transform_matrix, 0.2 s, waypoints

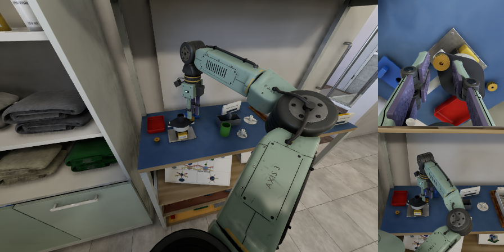R 747 2 122, 0 0 -100, -87 49 0, 32. Camera 242 2 451, 78 2 -63, 3 -100 0
matrix: -0.494 -0.869 -0.002 0.747 -0.869 0.494 -0.001 0.002 0.002 0.002 -1.000 0.122; gripper: 0.032

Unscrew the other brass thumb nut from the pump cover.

matrix: -0.582 -0.813 -0.003 0.746 -0.813 0.582 0.000 0.002 0.002 0.002 -1.000 0.108
